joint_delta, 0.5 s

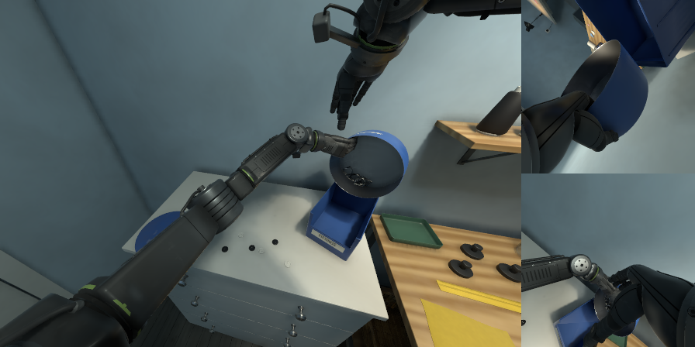R joints 153 18 -123 88 -62 68 -123, 514 -37 429, 0 0 -100, 100 0 0, 81, tips 13 -10 103, 18 89 104, 3 90 105, -11 90 102, -24 88 86. L joints 76 -3 -47 43 103 -45 -155, 719 -125 279, 83 -56 -3, 55 80 23, 0, tips 11 -28 104, 18 -37 104, 3 -41 103, -11 -46 103, -23 -53 91. Torso joints 805. Camera 141 35 542, 78 18 -60, 23 -97 1

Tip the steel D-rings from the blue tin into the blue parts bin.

R501501500502500499501500 L392586478741453682426500t507467483i498511495m502505498r502511495l499502500
